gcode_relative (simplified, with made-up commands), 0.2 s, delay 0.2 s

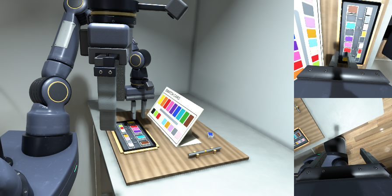R 340 -200 288, 0 0 -100, 0 -100 0, 110. L 368 274 72, 0 0 -100, -94 -34 0, 27. Base. Camera 385 -518 406, 2 95 -31, 100 -1 4

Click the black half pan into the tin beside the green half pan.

T2 G91 G1 X32.6 Y11.6 Z24.7 A2.4 B1.5 C16.6 S27.1
